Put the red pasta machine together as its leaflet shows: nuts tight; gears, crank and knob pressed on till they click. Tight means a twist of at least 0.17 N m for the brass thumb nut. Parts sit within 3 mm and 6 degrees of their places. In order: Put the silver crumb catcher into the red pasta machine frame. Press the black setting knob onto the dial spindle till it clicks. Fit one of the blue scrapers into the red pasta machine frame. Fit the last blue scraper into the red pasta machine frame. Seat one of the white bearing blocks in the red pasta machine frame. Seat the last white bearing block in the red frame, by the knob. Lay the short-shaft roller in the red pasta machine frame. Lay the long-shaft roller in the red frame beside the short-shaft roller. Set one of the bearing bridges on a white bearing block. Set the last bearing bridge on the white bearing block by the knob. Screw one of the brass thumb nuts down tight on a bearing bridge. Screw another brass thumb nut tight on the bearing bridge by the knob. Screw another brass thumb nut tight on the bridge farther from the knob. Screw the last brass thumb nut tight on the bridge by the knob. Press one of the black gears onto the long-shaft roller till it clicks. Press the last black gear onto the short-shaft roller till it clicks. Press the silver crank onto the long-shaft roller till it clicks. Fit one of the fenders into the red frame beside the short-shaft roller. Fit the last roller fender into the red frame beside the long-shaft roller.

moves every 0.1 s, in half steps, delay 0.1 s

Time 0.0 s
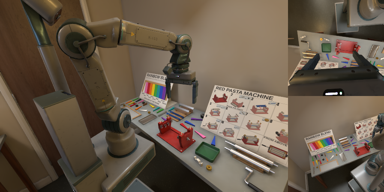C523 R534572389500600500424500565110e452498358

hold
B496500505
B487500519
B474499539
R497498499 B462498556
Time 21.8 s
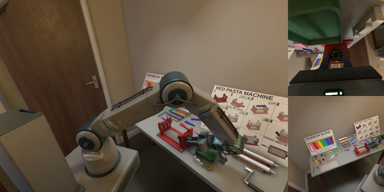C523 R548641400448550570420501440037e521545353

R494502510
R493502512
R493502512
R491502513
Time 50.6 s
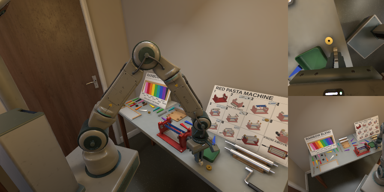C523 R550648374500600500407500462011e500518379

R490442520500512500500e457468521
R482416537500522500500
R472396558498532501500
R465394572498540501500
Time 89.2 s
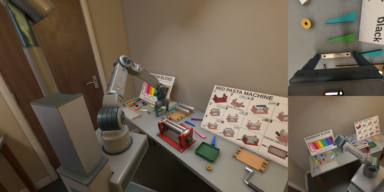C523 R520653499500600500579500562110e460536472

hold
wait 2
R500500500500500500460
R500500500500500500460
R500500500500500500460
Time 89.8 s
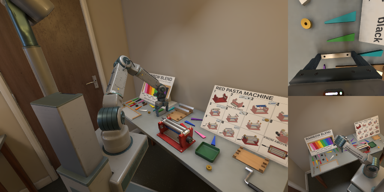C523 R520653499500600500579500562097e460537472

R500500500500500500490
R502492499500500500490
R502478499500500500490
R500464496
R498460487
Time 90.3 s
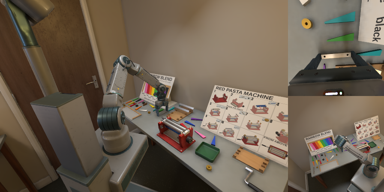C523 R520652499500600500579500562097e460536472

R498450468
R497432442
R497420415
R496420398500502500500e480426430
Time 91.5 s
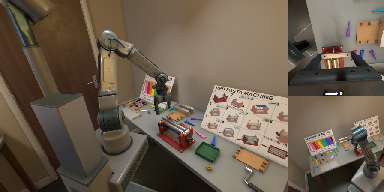C523 R518618446500600501580500560097e454501431

R500512476
hold
hold
hold
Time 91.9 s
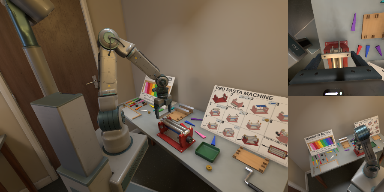C523 R518620439500600500580500560097e456500429

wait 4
R502504499500502500500
R502510499
R502516499
R502522499503500501500
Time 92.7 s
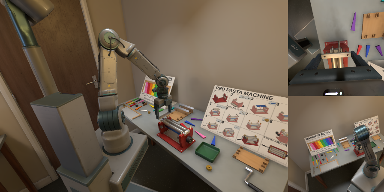C523 R518621439500600500580500560097e456501430

R502526499
R502526499
R500520500
R500512500
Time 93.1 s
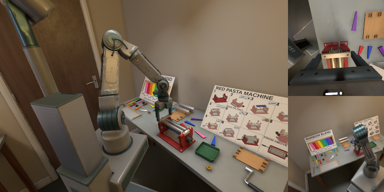C523 R519625439499600501580500560097e460503433

R500506500
hold
hold
hold
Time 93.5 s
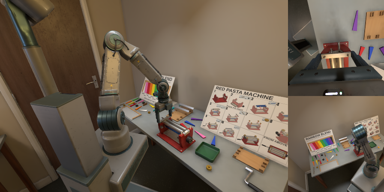C523 R519628439499600501580500560097e461503434

R500502500
R500504500
R500506500
R500506500
hold
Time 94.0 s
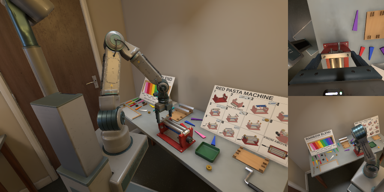C523 R519628439499600501580500559097e461504435

R500504500499500498513
hold
hold
hold
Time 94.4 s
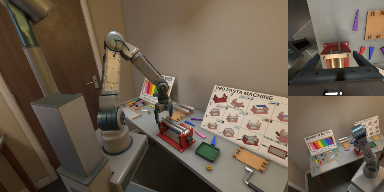C523 R518629439500600500580500559110e461504435

R500500500
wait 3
R500486500
R498474501500498500500
R491468509500490500500
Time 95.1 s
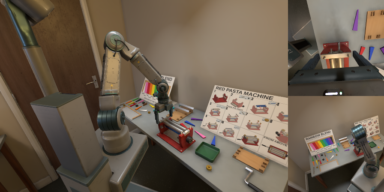C523 R519628439500600500580500560110e461504435

R480470523500476500500e470486474
R460468546500450500500e463482464
R439468567500426500460
R424476583501412502460
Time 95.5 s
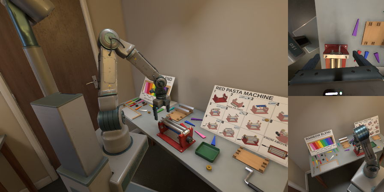C523 R514622444500600500569500573110e455500429

R422486588501408502460
R422496588500406500460
R422498588500406500466
R420502589500406500500
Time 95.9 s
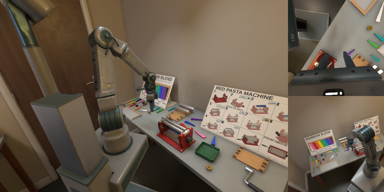C523 R501618459499600500519500598047e449498422

R420504589501406502500
R420508589501406502500
R422508588501406502500
R422510588500406500500e476520542
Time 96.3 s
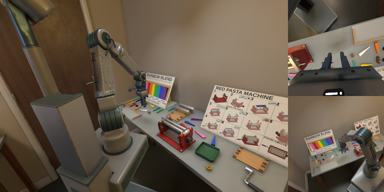C523 R482619479500600500447500585028e446499427

R422510588500406500500e477522544
R420512589501406502500e480524547
R422514588501406502500
R422516588501406502500
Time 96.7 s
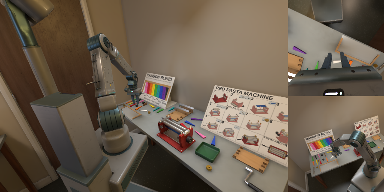C523 R465621497500600499406501533028e441504436

R421518591501406502500
R423518590501406502500
R422520588503404501500
R420520589503406501500
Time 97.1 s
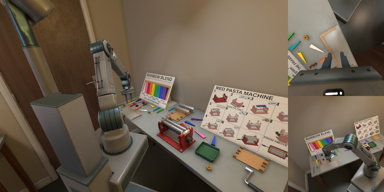C523 R449625515500600499406500467028e439511447

R420522589501406502500
R423526590500406500500e485560562
R423528590500406500500e484568563
R420532589501406502500e484576563
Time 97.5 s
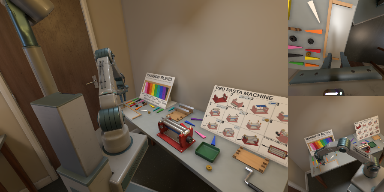C523 R433629533500600499447499415028e437522460

R422536588501406502500e488586563
R424544587503406501500
R425548584503410501500
R440552569501428502500
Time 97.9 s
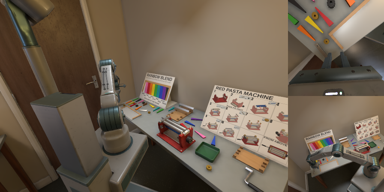C523 R416636550500600499511499401028e434539473

R458548547501450502500
R479532526503474501500
R491514509502490499500
hold
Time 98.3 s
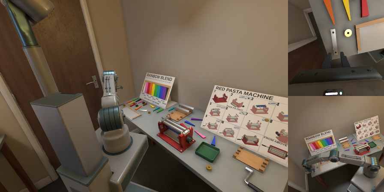C523 R407646561500600500548500412028e431558481

hold
R501500502
hold
hold
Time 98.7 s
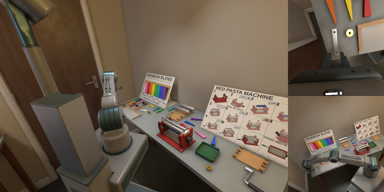C523 R407646561500600500548500412028e431558481

hold
R498506496
R497516495500498500500
R496526495
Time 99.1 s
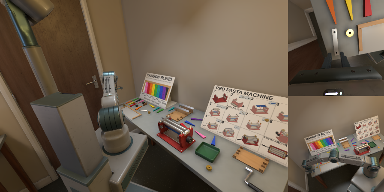C523 R406647561500600500548500412028e431558481

R496532497
R499528498
R499518498
R501508497
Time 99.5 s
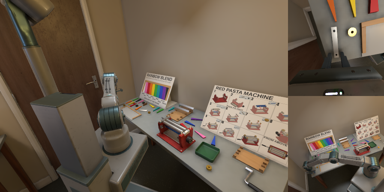C523 R406653560500600500549500413028e430561482

hold
hold
R501500502
hold
R500500500
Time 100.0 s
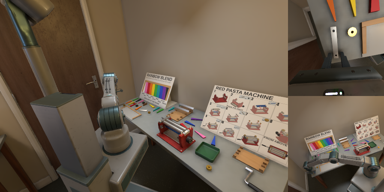C523 R406653560500600500549500413028e430561482

hold
hold
R500500500500500500472
hold
hold
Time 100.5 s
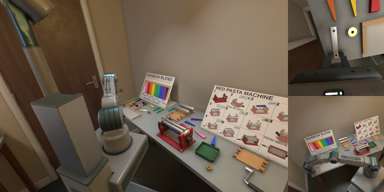C523 R406653560500600500549500413019e430561482

hold
R500498500
R500492500
R500484500
R502476499
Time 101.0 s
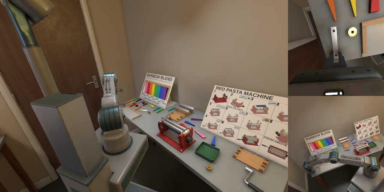C523 R406653560500600500549500413015e430561482

R503472496
R510468489500506500500
R521464479500514500500
R547454454500528500500
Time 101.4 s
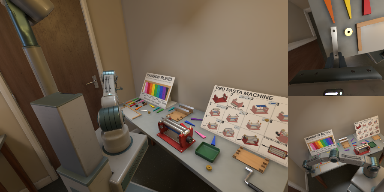C523 R407647559500600500547500412015e431557481

R569444427500540500500
R587442408500550500500
R594450400500556500500e530388428
R596460399498558501500
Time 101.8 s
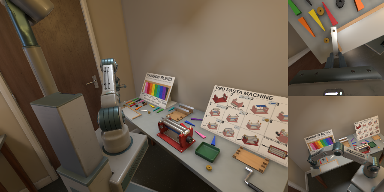C523 R421636544500600501519501402015e437536472

R597464396497558499500
R597468396497558499500
R597470396497560499500
R600470397500560500500
